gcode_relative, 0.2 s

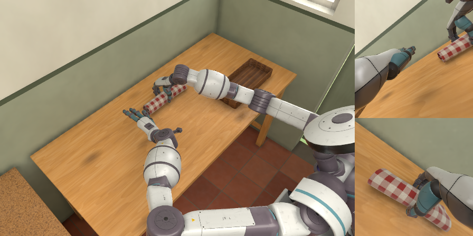R 1038 -14 35, 0 0 -100, 100 6 0, 75, tips 21 12 153, 30 108 155, 6 108 155. L 903 263 80, 46 0 -89, -89 1 -46, 35, tips 72 -128 92, 37 -178 119, 6 -190 126. Base. Camera 159 773 1246, 45 -46 -77, -72 -70 0

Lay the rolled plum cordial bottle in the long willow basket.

T1 G91 G1 X0.1 Y0.2 Z-4.7 A0.0 B0.0 C0.0 S56.6
T1 M100 (thumb) -0.1 5.3 0.0
T1 M100 (index) 0.0 -7.3 0.0
T1 M100 (middle) 0.0 -7.0 0.0
T2 G91 G1 X0.0 Y0.0 Z0.0 A0.0 B0.0 C0.0 S35.8
